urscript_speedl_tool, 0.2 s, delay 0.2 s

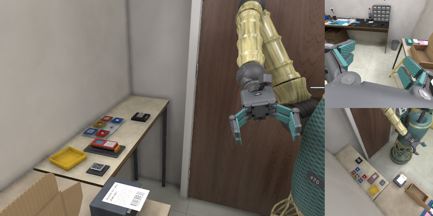R 243 249 420, -14 37 -92, -93 26 25, 112. Base. Camera 548, 0 39 92, 100 -1 0

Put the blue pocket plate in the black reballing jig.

speedl(in_tool([0.008, 0.354, 0.002, -0.53, -0.01, 0.44]), a=5)
rq_move(0)
set_base([0.000, 0.000, 0.00])
